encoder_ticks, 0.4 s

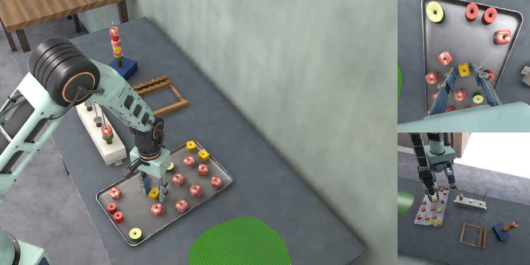R joints 37 44 13 111 -21 28 0, 436 -201 29, -1 0 -100, 15 99 0, 44. Torso joints 377. Base. Camera -187 -550 1042, 65 22 -73, 33 -95 1
2468,2553,2199,3307,1812,2366,2047,44,377,0,0,2048

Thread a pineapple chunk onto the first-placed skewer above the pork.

2466,2554,2198,3307,1812,2363,2048,22,377,0,0,2048
